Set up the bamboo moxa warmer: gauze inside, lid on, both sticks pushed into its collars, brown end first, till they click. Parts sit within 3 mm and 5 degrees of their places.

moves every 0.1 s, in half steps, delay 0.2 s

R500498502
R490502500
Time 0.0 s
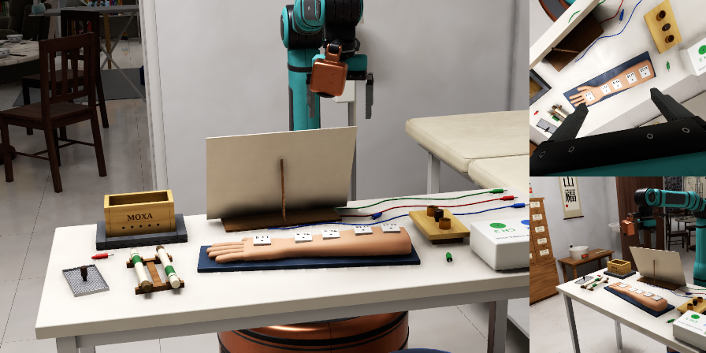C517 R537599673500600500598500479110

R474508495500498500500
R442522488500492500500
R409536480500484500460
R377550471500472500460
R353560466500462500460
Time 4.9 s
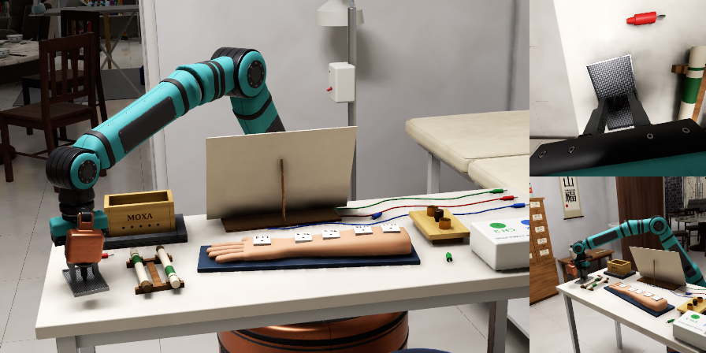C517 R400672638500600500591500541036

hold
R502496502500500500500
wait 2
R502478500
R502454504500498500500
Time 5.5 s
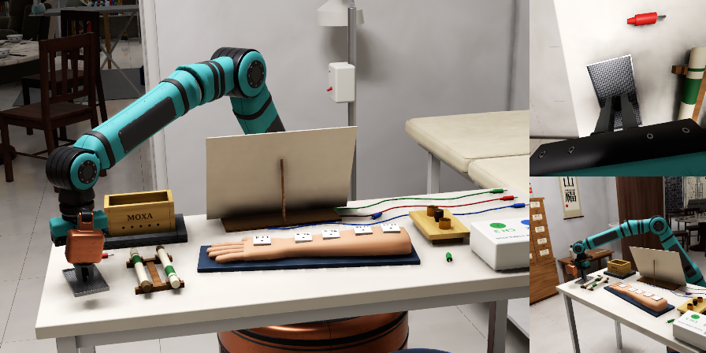C517 R400672638500600500591500541012

R507420522500490500500
R515392544500478500500
R524384571500458500500
R532388591500436500500
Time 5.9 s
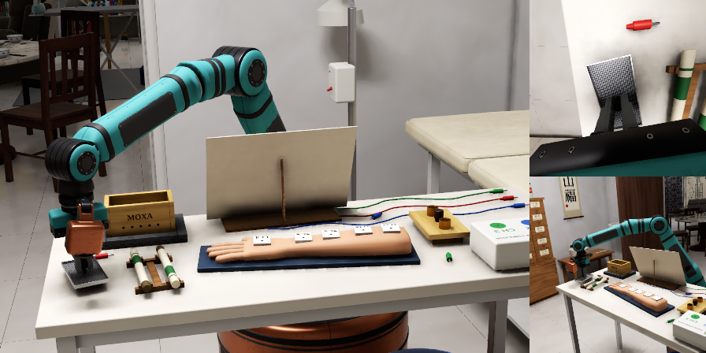C517 R401665640500600500590500543012

R537406609500422500500
R539420619500414500500
R543434627500410500500
R543446631500410500500
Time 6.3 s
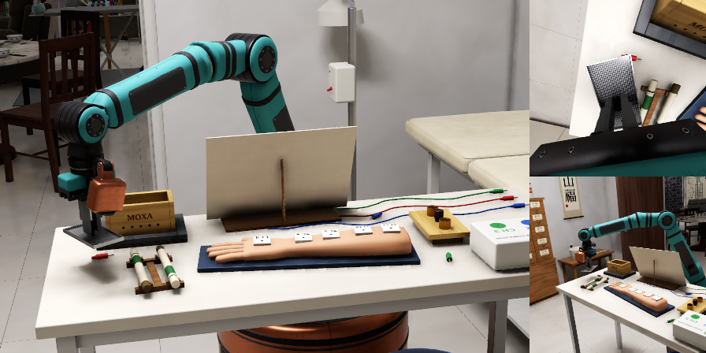C517 R405649653500600499573500569012

R544460635502408500500
R546472639502410500500
R546484641502410500500
R546492643500414500500
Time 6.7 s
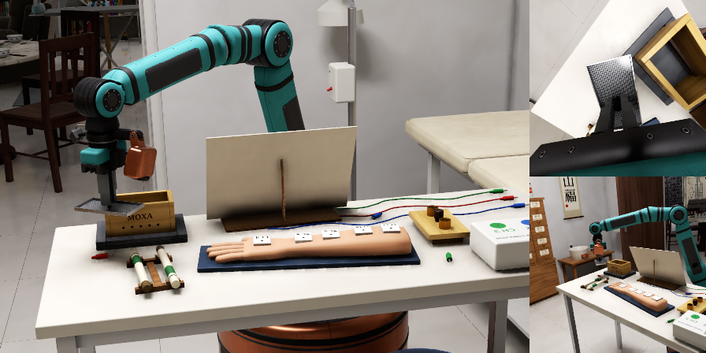C517 R411642672500600499533501594012

R546502635500430500500
R541508623500450500500
R532518591502472500500
R520522561502486500500
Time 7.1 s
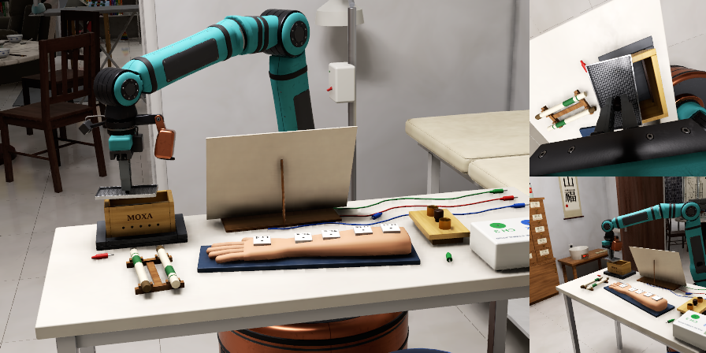C517 R417641693500600499491501600012

R511520530
hold
hold
hold
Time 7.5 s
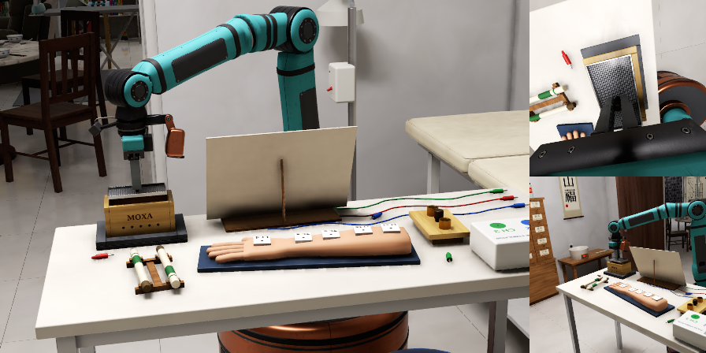C517 R420644702500600500482500598012

hold
R504504502
R504512502
R504518502
R502520502
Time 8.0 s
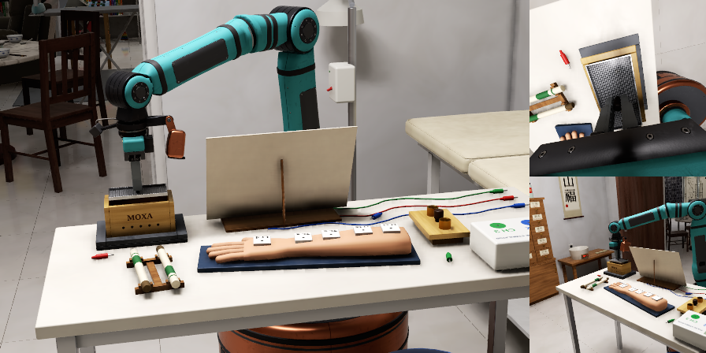C517 R421645703500600500482500598012

R502522502498500502500
R502528502
R502540502
R504552500
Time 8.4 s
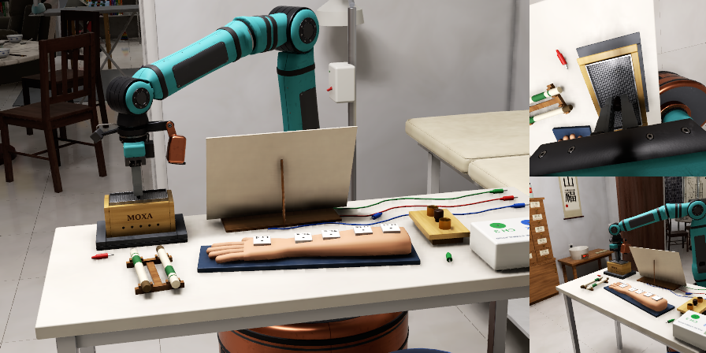C517 R421649703500600500482500598012

R502558500500500500500
R502556500
R502546502
R502534502
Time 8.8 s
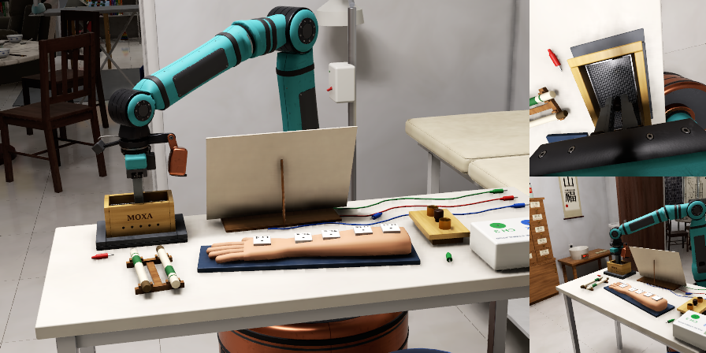C517 R421656703500600499482500598012

hold
hold
R502502500
hold
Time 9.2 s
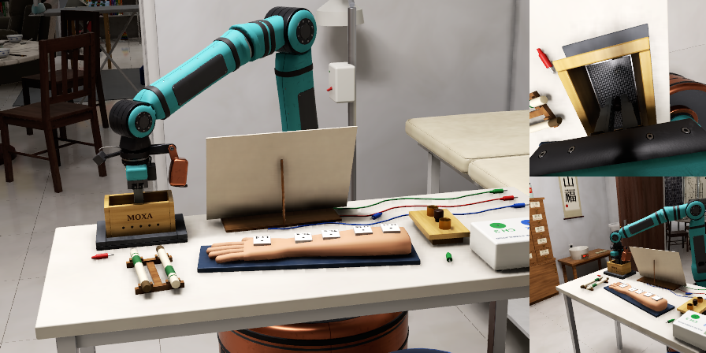C517 R421662703500600500482500598012

hold
R502500502500500500515
hold
hold
hold
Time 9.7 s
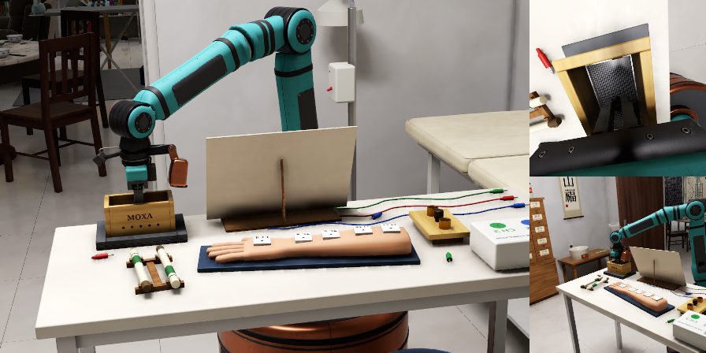C517 R421662703500600500482500598024

hold
R502496500
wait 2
R502478502
R502454502
R504414500
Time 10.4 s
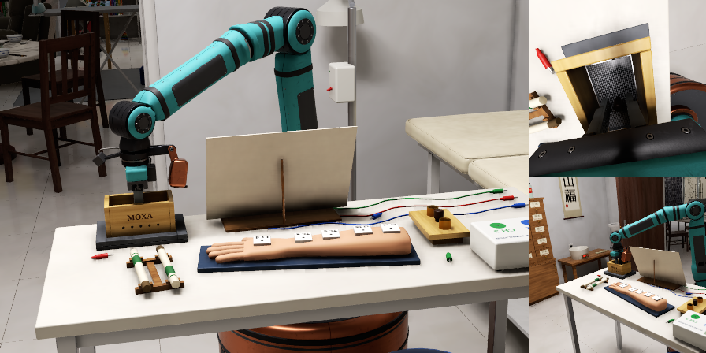C517 R421662703500600500482500598027

R510378492500500502516
R531356475500498500500
R555348453500496500500
R590362434500490500500
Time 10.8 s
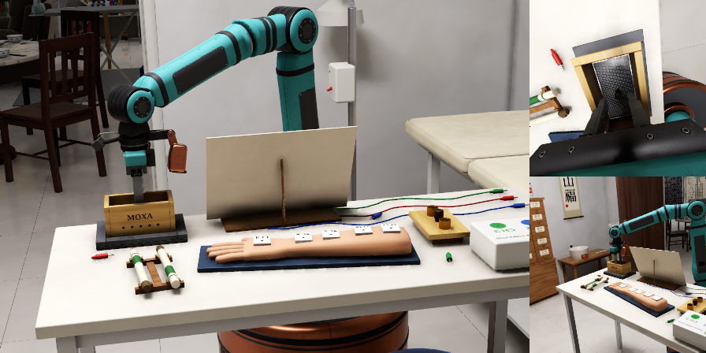C517 R421650702500600500482500598043

R618384421500482500500
R644410418500470500500
R662432422498460500500
R674450431498452500500
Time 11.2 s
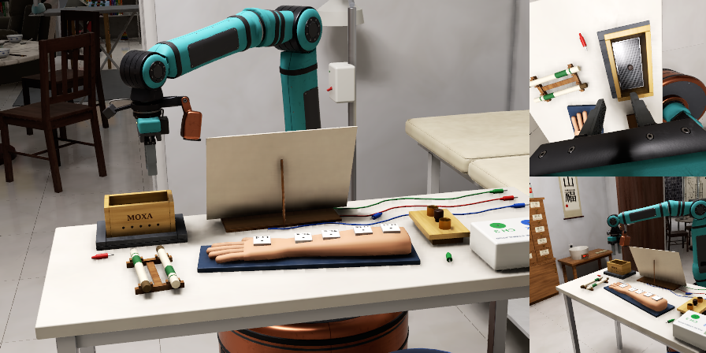C517 R434630693500600500477500597043

R684464441498450498500
R689476449500448498500
R691486457500448498500
R695494467500446498500
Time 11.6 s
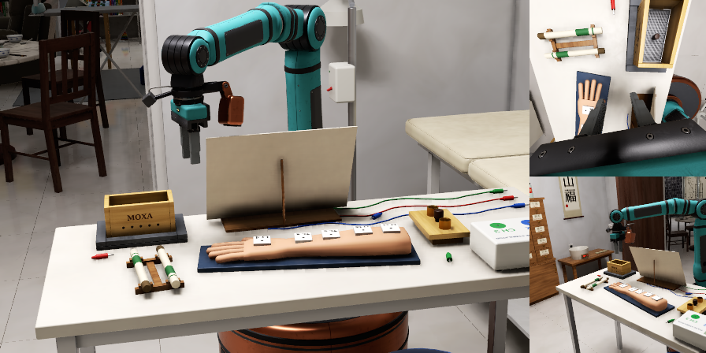C517 R459623682499600500455500589043

R697498477500446498500
R696504485500446498500
R696508491500446498500
R696514499500446498500
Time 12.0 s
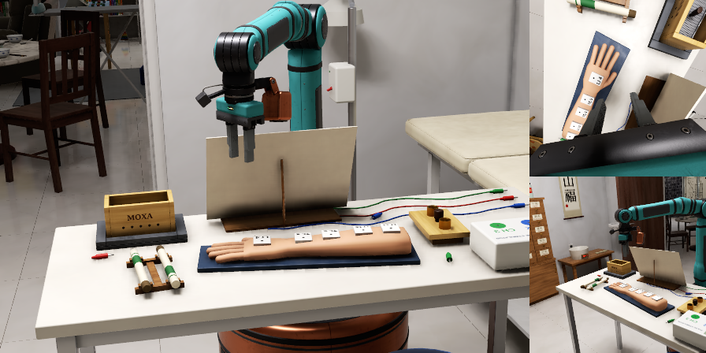C517 R487622676499600500433500574043

R696520503500446498500
R696524509500448498500
R696528515500448498500
R694532521500448498500
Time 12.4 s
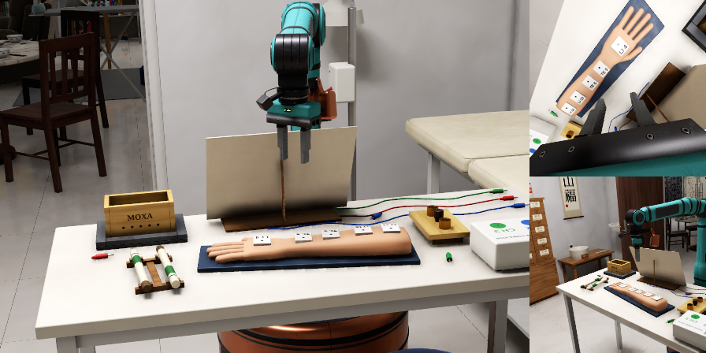C517 R513623676499600500417499556043

R693534527500446498500
R691540533500446498500
R689546537500446498500
R685554541500448498500
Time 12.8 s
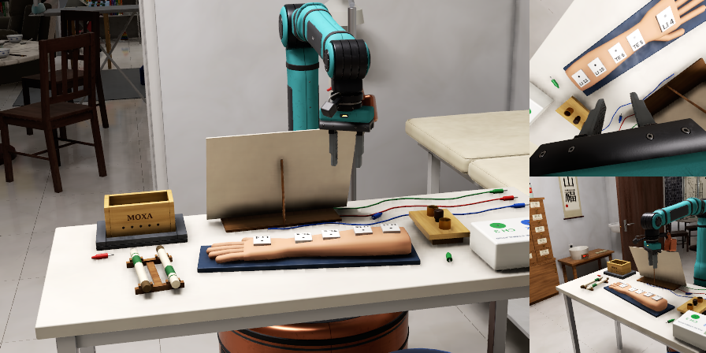C517 R545628678499600500404499529043

R681560545500450498500
R675572549500456498500
R665582550500462498500
R639590548500474498500
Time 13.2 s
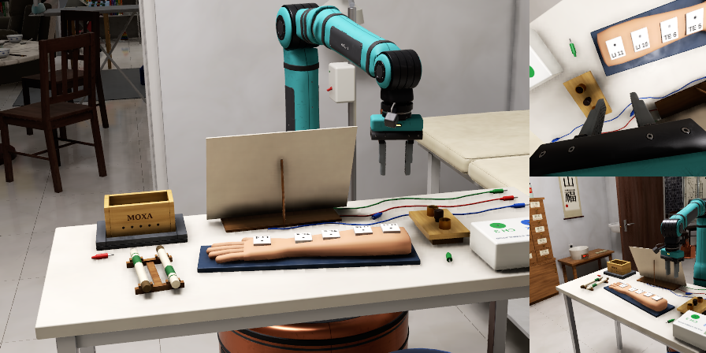C517 R572636684499600500400499503043

R607590541500484498500
R569578528
R538562517
R516540508
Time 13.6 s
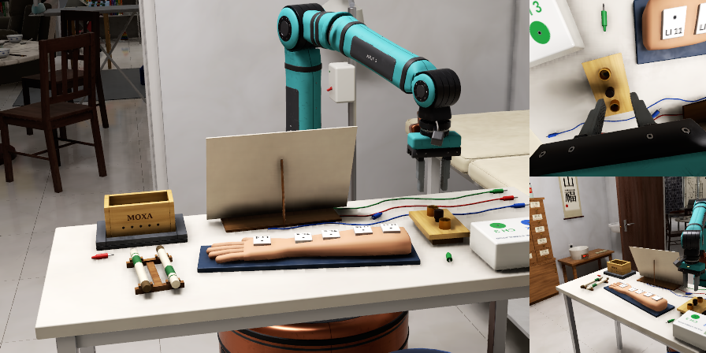C517 R593649690499600500401499489043

hold
R500508504
hold
hold
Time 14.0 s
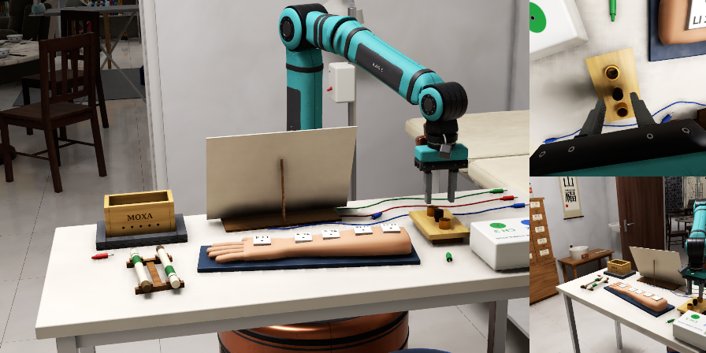C517 R596655692500600500401499488043

hold
hold
hold
R496498502
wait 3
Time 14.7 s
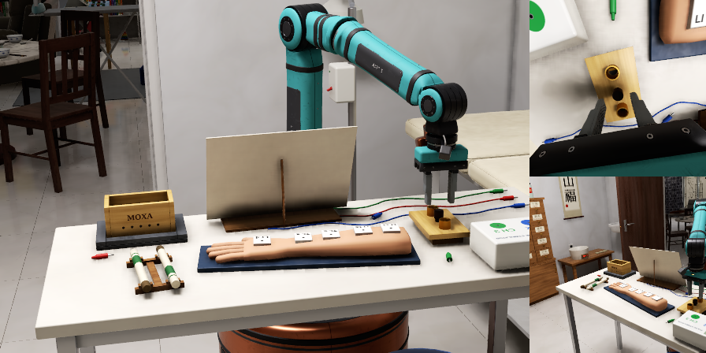C517 R596656692500600500401500488043

hold
R498510504
R500522504
R500538504
R500546504500498498500
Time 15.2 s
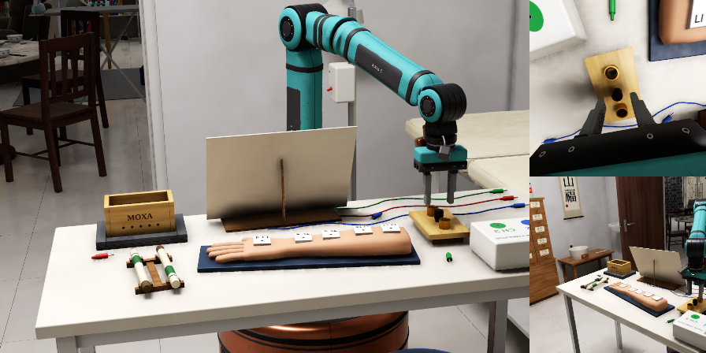C517 R596656692500600500401500488043

R500546502
R500538502
R500524502500500500500
hold
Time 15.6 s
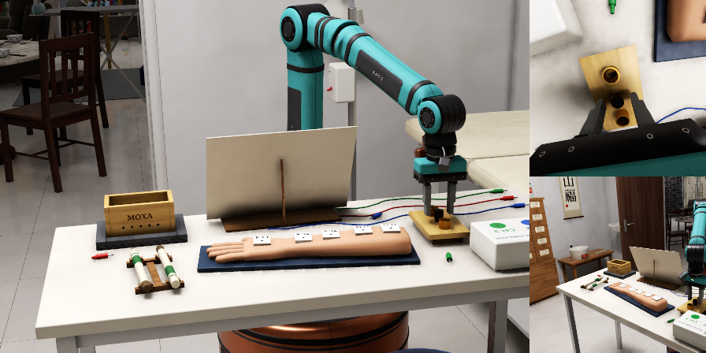C517 R596663692500600500401500487043

hold
R498500502500500500460
R498498502500500500460
R498498502500500500468
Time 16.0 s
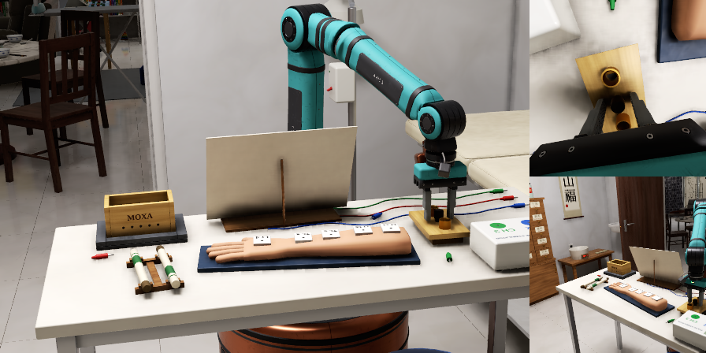C517 R596666692500600500401500488042

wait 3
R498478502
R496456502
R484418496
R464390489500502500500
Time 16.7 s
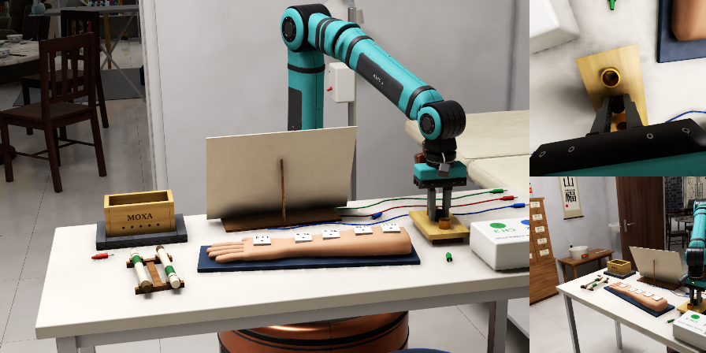C517 R596666692500600500401500488021

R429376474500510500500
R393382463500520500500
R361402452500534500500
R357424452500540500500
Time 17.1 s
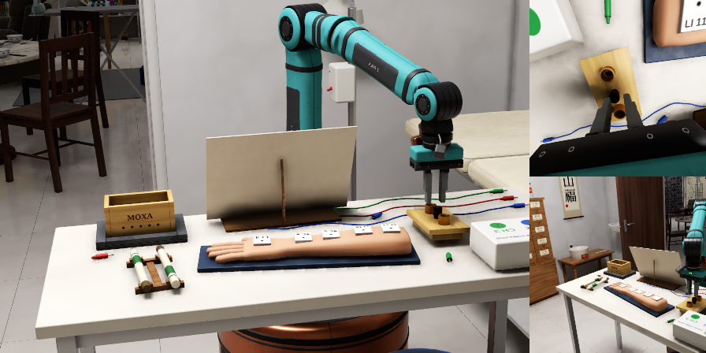C517 R592652690500600500401500489017

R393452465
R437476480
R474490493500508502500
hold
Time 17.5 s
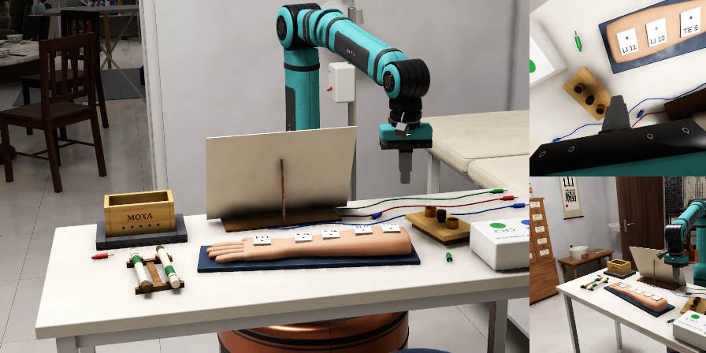C517 R573639683501600501400501506000

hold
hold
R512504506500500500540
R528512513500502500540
